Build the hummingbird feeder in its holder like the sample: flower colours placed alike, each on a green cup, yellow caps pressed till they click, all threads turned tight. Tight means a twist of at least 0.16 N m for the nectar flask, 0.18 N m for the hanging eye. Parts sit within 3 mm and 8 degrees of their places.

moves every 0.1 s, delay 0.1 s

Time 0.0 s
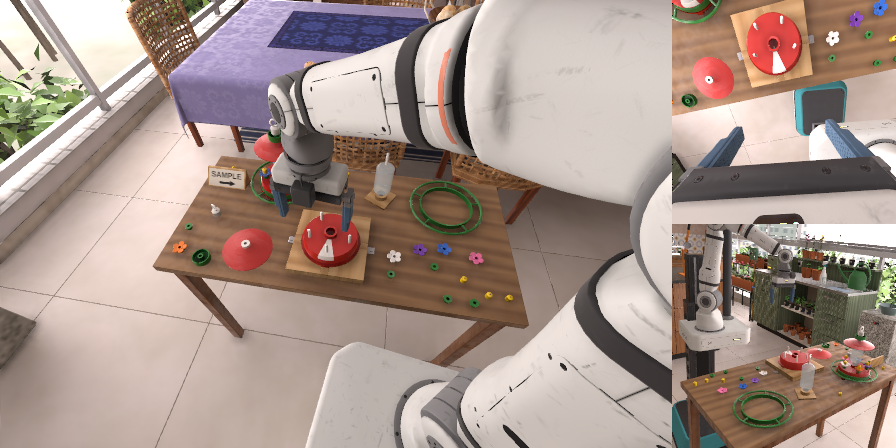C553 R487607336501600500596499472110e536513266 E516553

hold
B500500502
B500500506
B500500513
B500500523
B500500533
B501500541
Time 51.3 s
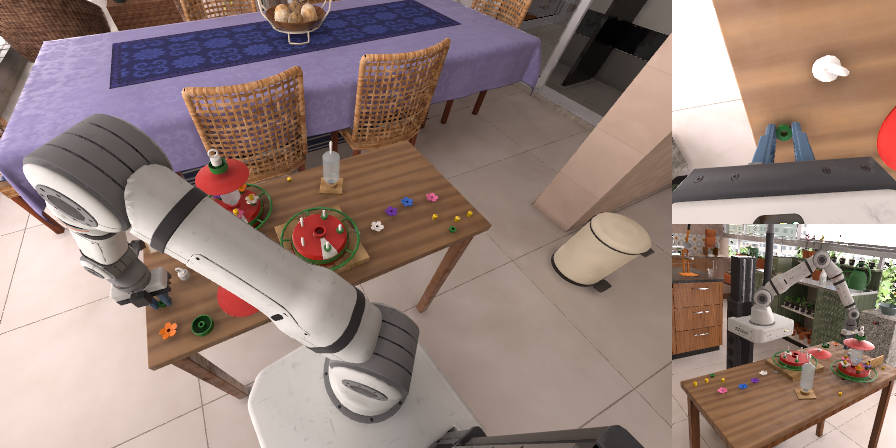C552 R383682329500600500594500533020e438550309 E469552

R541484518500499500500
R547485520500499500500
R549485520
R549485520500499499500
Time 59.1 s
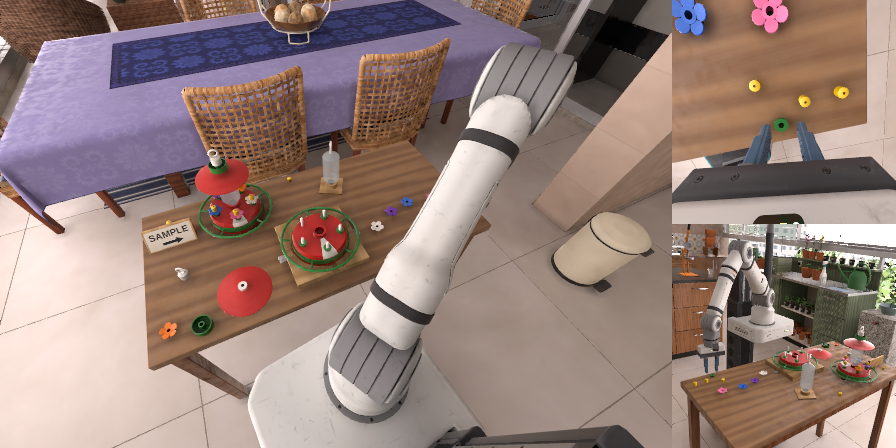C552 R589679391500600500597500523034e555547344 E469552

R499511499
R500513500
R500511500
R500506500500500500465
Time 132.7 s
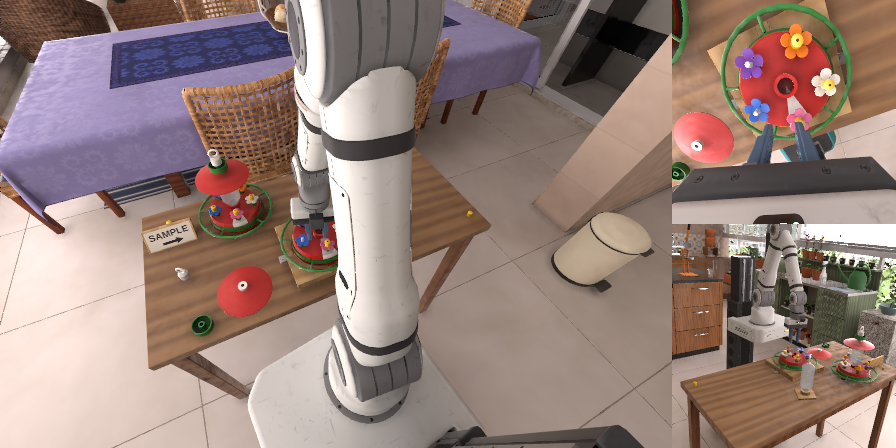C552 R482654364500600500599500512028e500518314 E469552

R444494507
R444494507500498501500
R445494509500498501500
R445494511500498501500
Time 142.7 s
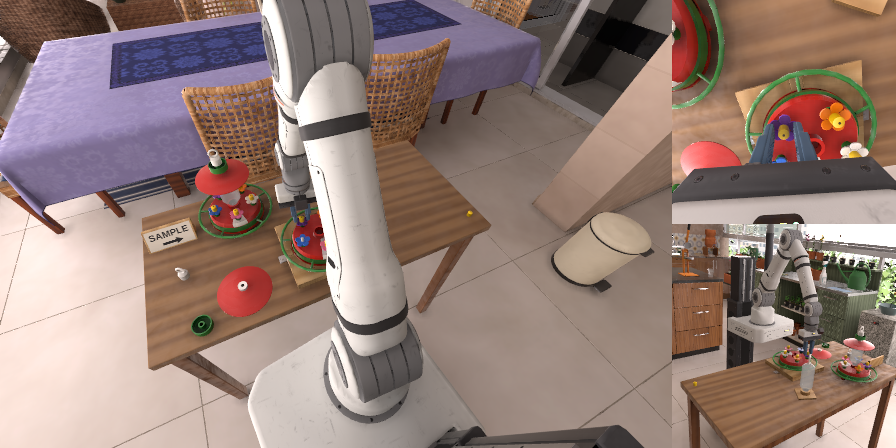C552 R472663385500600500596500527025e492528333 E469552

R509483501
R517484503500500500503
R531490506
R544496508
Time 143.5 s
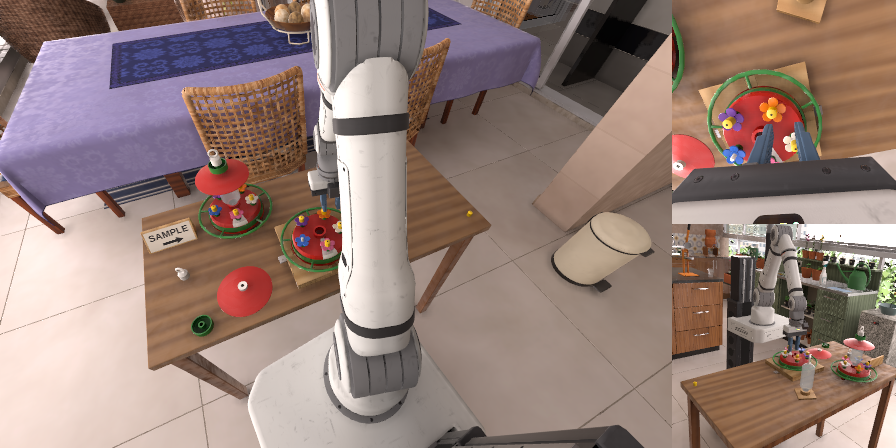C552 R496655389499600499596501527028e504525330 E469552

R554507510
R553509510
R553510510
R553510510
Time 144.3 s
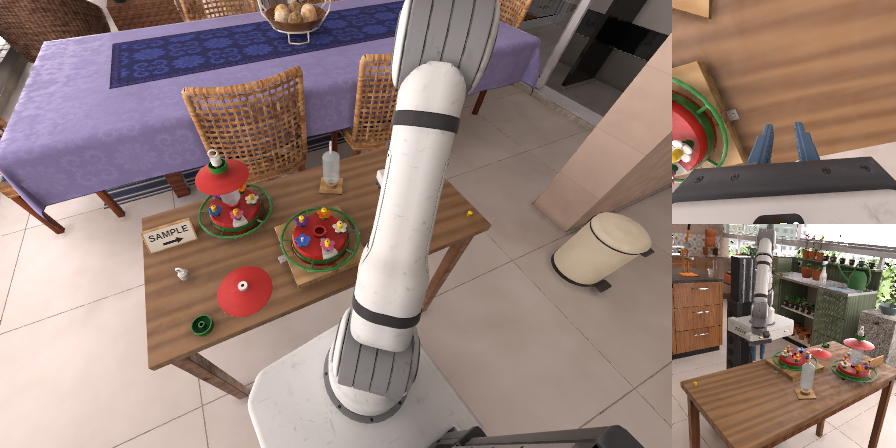C552 R541662398499600499596501527028e526532340 E469552

R553509509
R553509509
R553509510
R553510510
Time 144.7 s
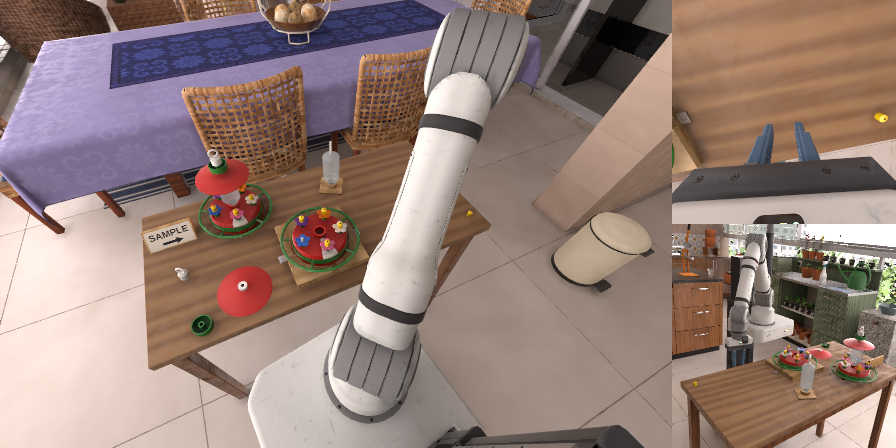C552 R563666402499600500596501527028e538538344 E469552

R553510510
R553509510
R553509510
R552509509
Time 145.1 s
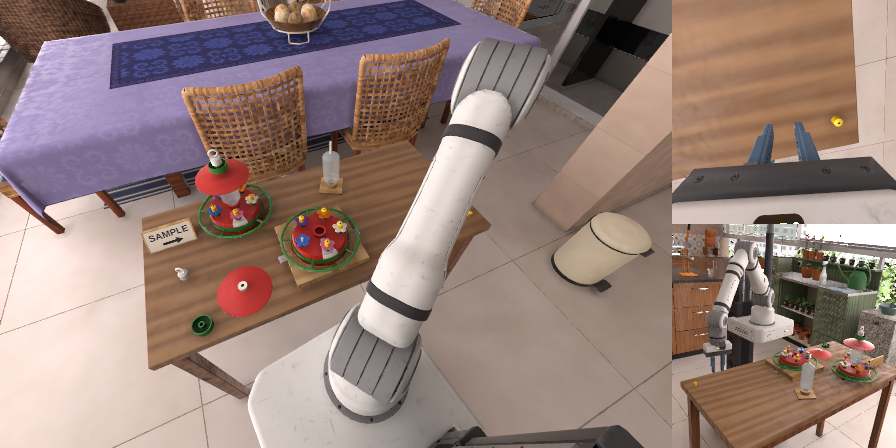C552 R586671406499600500596501527028e551547348 E469552

R546508508
R538507507
R527505505
R517503503
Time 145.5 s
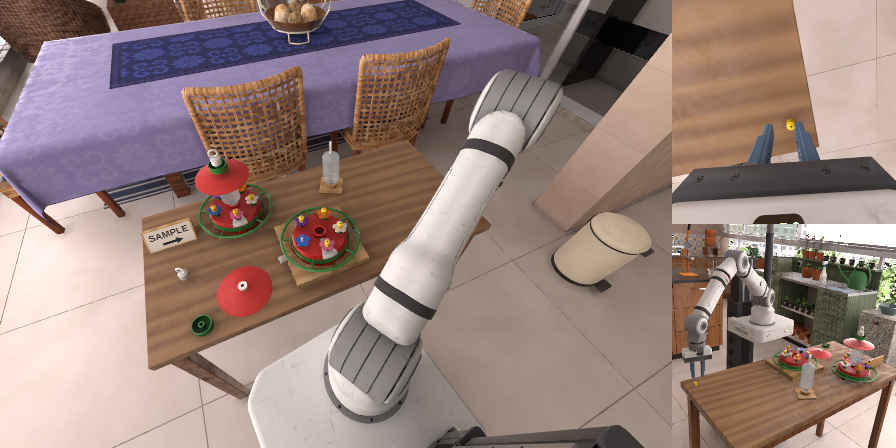C552 R607674410499600500596501527028e563560351 E469552

hold
R502500501
hold
R500500500
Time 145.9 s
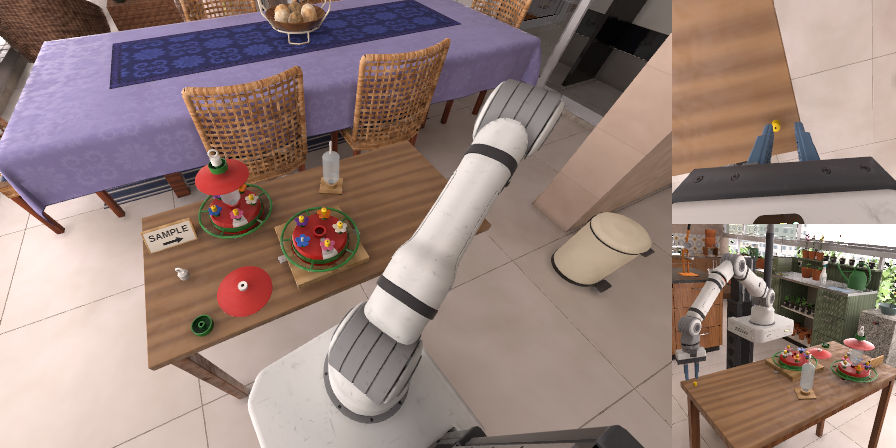C552 R610675410500600500596500527028e564561351 E469552

R499500499
R497501497
R496503495
R494506493
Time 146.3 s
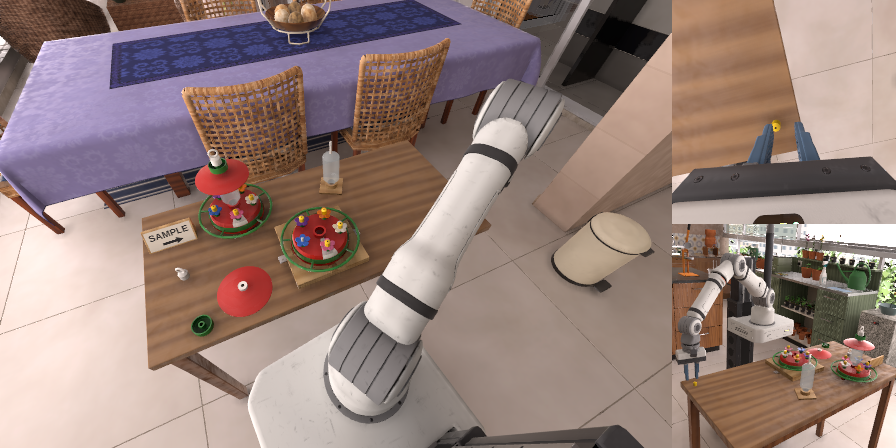C552 R609675410500600500596500527028e564560351 E469552

R494509492
R496509494
R498508497
R499511499
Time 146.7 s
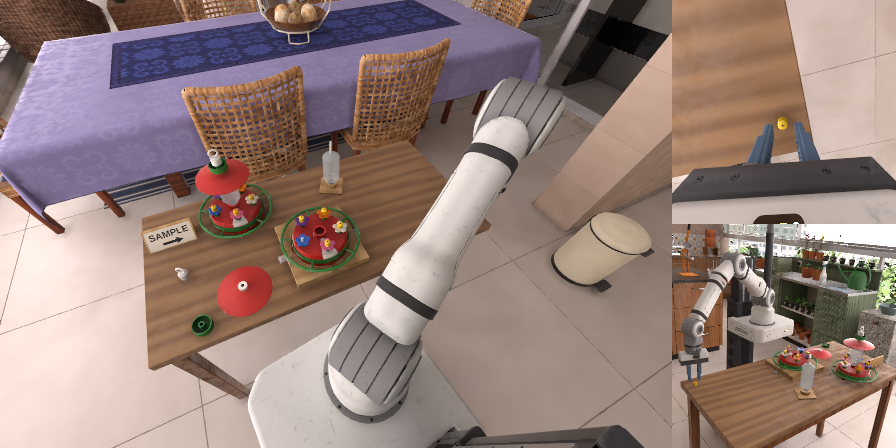C552 R607678407500600500596500527028e563560350 E469552

R500514500
R500513500
R500508500500500500472
hold
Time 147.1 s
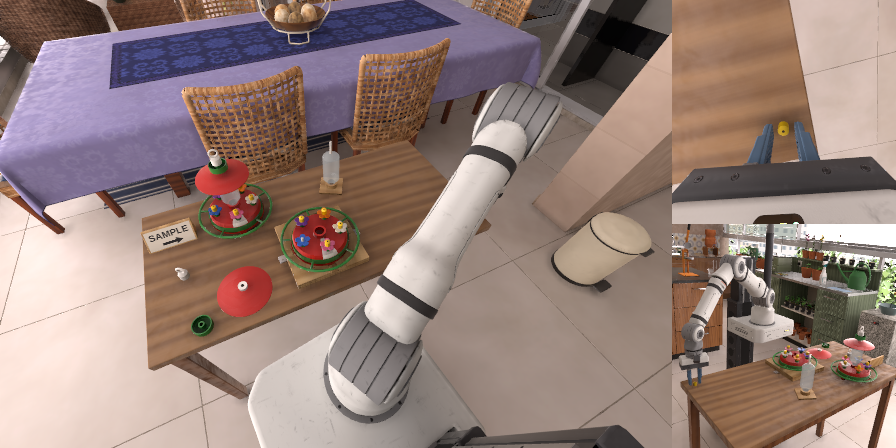C552 R607684407500600500596500527028e564563352 E469552

hold
hold
R500500500
hold
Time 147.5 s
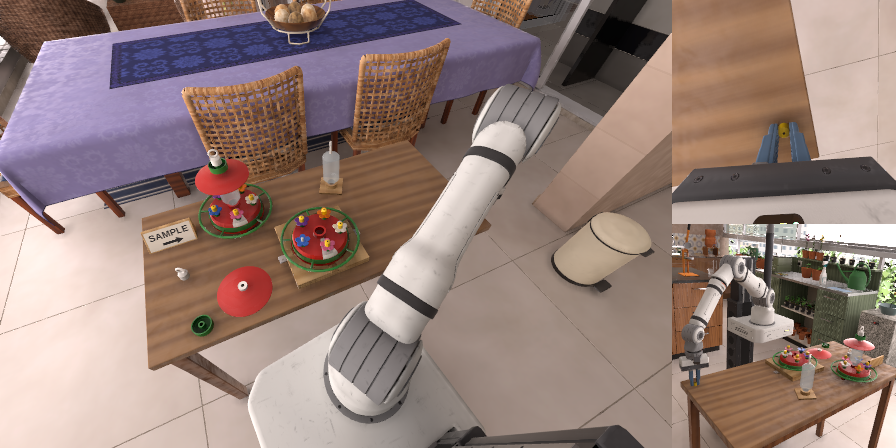C552 R607684407500600500596500527014e565563352 E469552

R500499500
R497494499
R492488498
R479484494
R466484490
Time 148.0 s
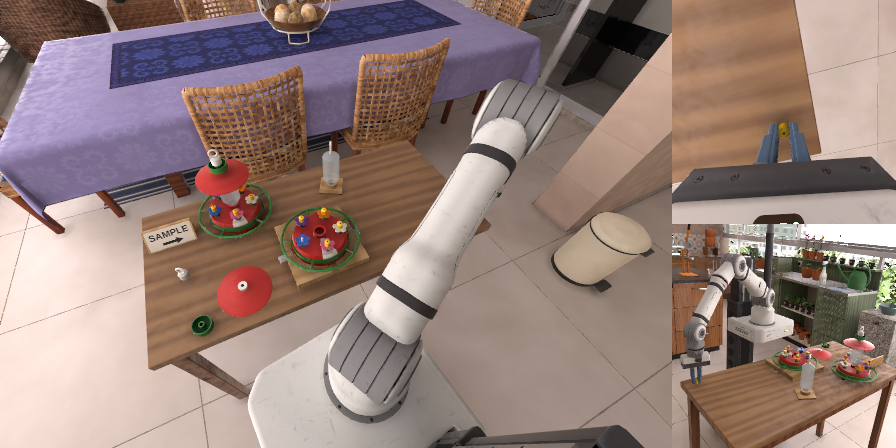C552 R605681406500600500596500527014e563561351 E469552

R455485487
R450485485
R448486484
R447486484
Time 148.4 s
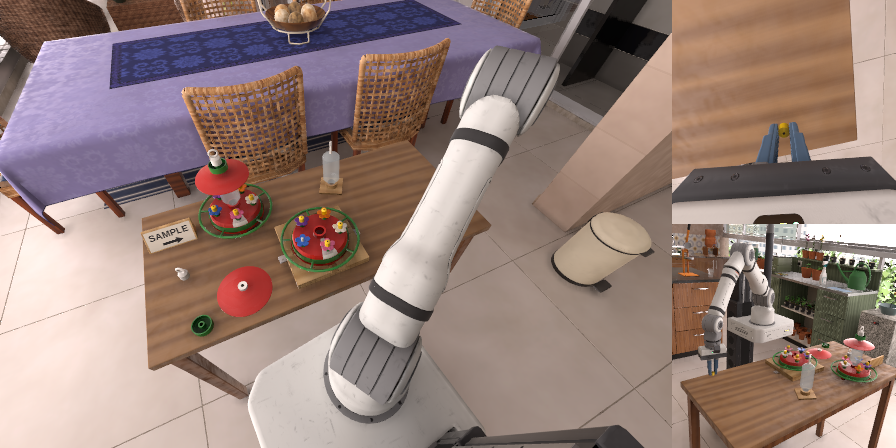C552 R585675400500600500596500527014e553548347 E469552

R447486484
R447486484
R447487484
R447487484
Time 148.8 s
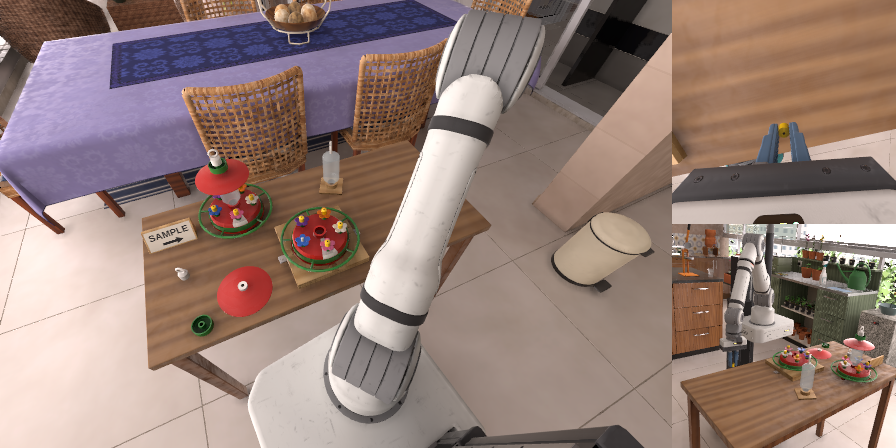C552 R563669394501600500596499527014e540537342 E469552

R447486485
R447486485
R447486484
R447486484
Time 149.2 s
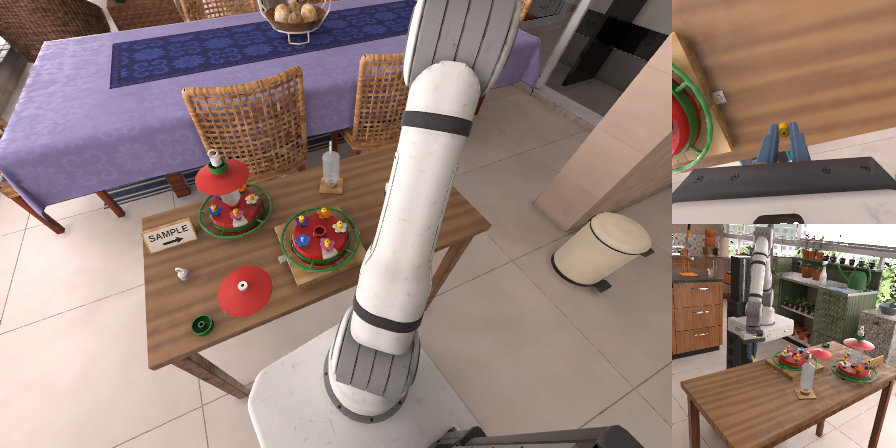C552 R541663387501600500596499527014e527529336 E469552

R447486485
R447487485
R447487485
R447487485
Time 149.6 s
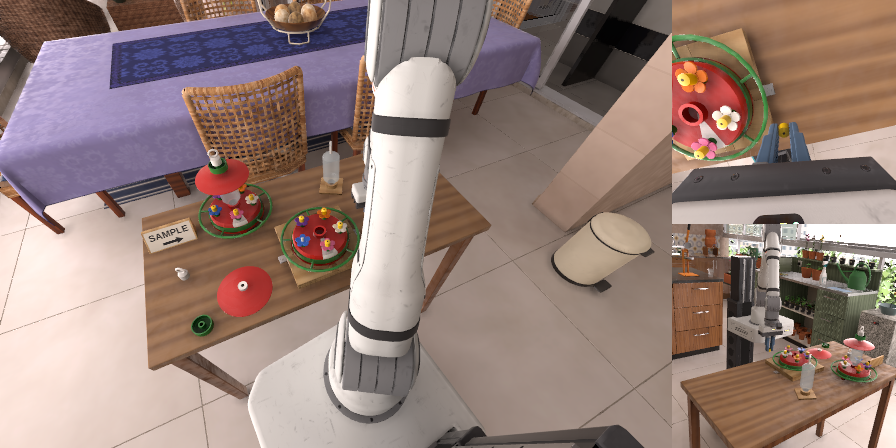C552 R518657380501600500596499527014e515523327 E469552

R446491485
R445496484499500501500
R445500484
R446502485
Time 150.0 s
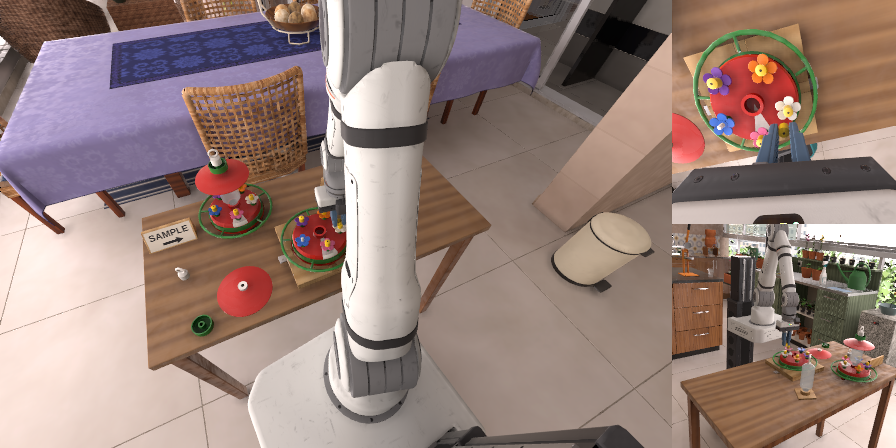C552 R496654373501600500596499527014e506520320 E469552

R451503486
R459504489
R471505493
R483505496
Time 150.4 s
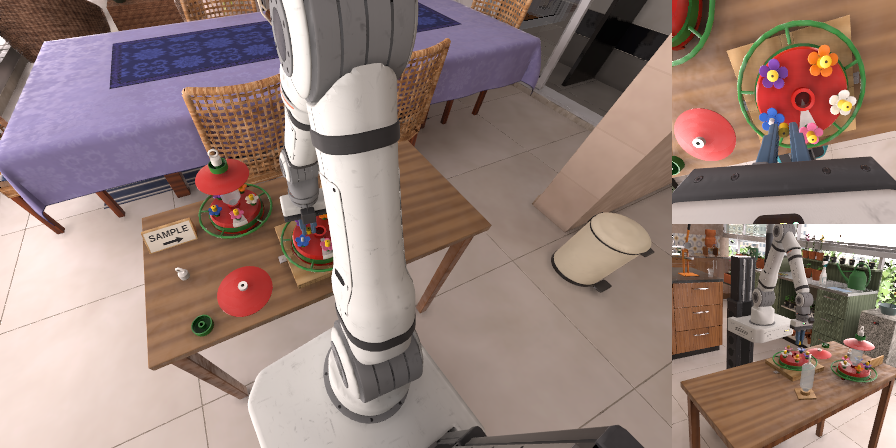C552 R477656368501600500596499527014e497520318 E469552

R492504498
hold
hold
hold
hold
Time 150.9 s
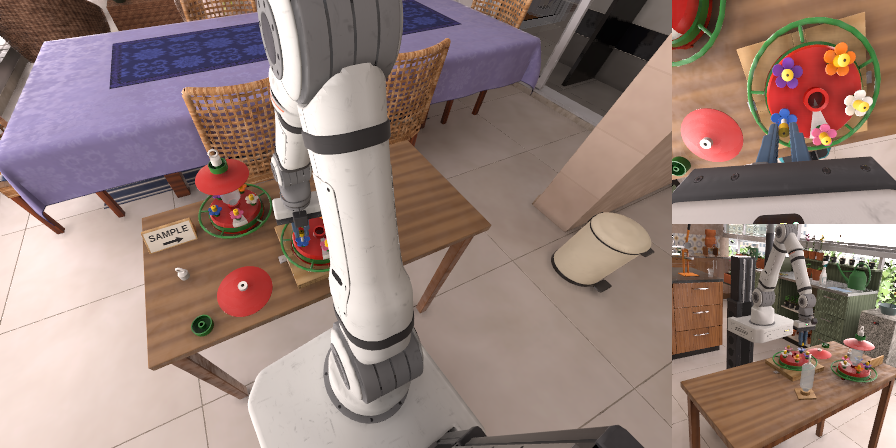C552 R474657367500600500596500527014e495521319 E469552

R500504500
R500509499
R500511499
R500509500
R500508500
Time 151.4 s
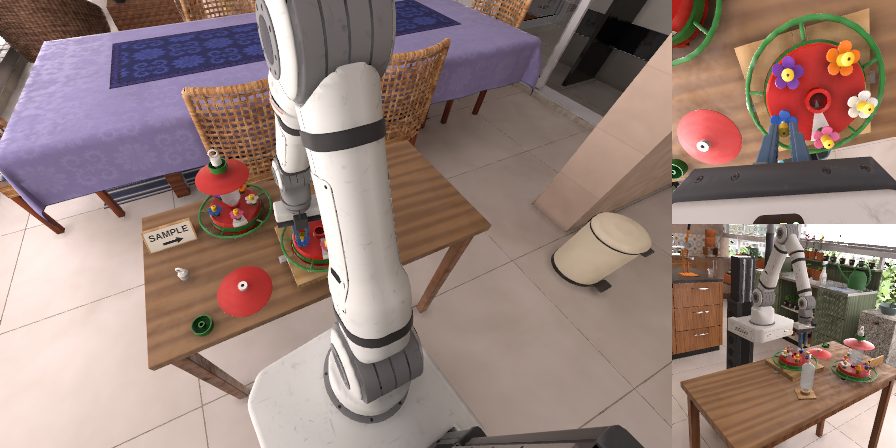C552 R474660366500600500596500527014e494522322 E469552

R500509500
R500509500
R500507501
R500508501
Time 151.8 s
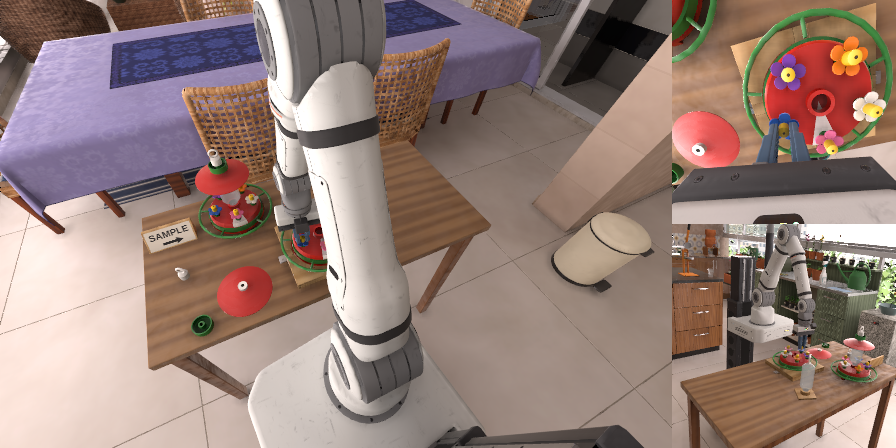C552 R474663366500600500596500527014e493523324 E469552

R500509501
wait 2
R500505501
R500500501
R500499501
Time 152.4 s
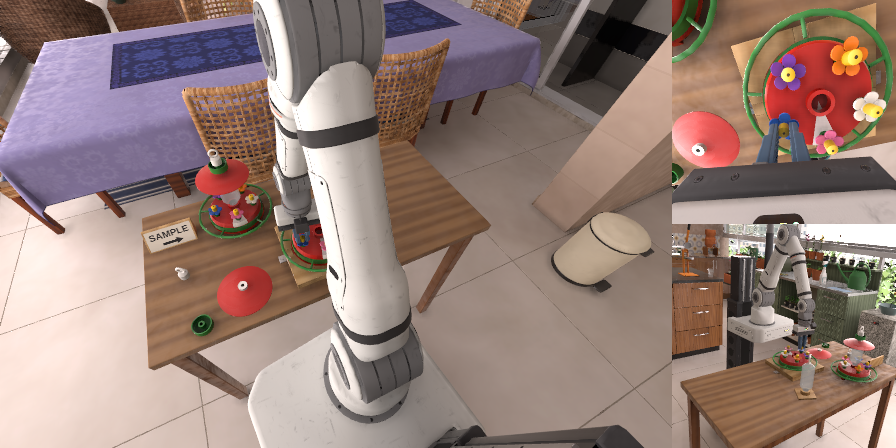C552 R474663367500600500596500527014e492523325 E469552

R500498501
hold
hold
hold
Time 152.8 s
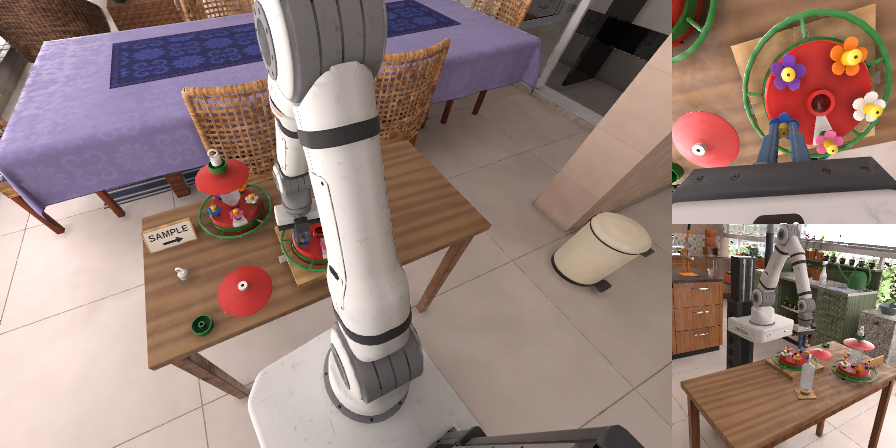C552 R474663366500600499596500527014e493523324 E469552

R500500500
R500501500
hold
R500501501500500500511
hold
R500500501
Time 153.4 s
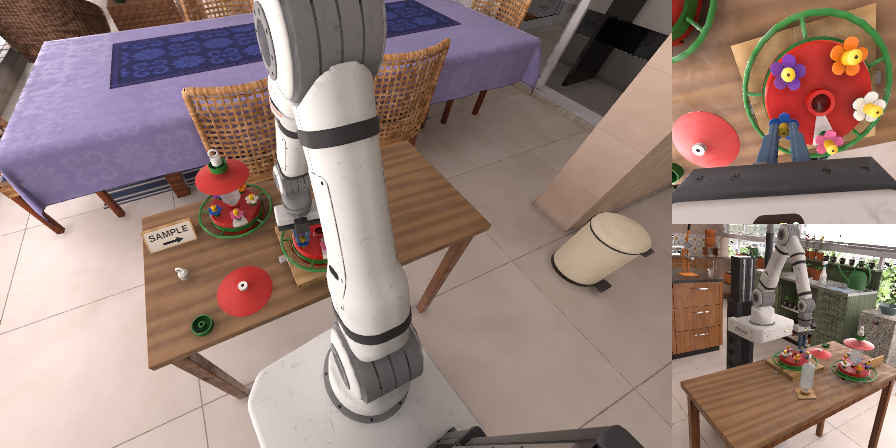C552 R474663366500600499596500527014e493523324 E469552

R500498501
R500496500
R500491500
R501486501500499500500
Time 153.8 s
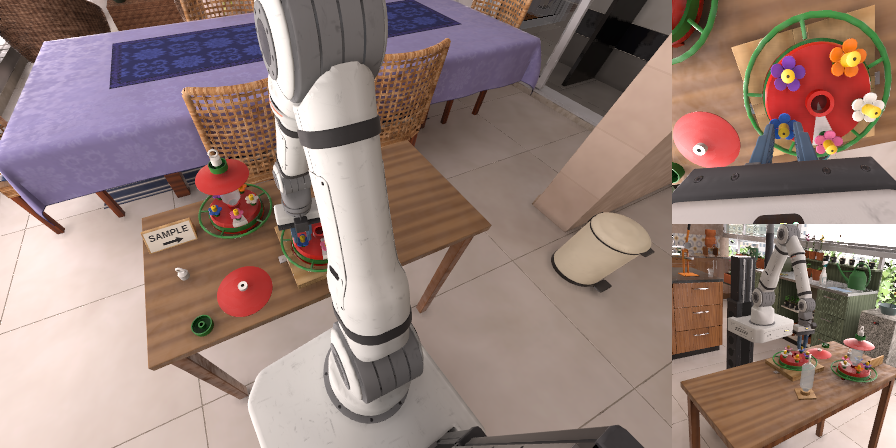C552 R474662367500600500596500527025e493523324 E469552

R503481508500495500500
R505478518500490500540
R508479532500483500540
R511480542500478500540
